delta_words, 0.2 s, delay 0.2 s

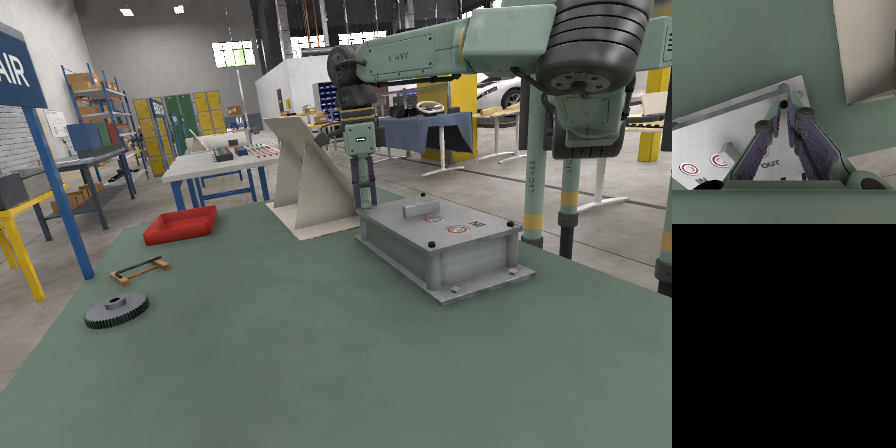R 36 185 716, 0 100 0, 1 0 100, 9. Base. Camera 1139, -4 30 95, 99 12 0

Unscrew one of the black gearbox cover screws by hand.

R left 2 away 5 ccw 55 close 9 B500500500
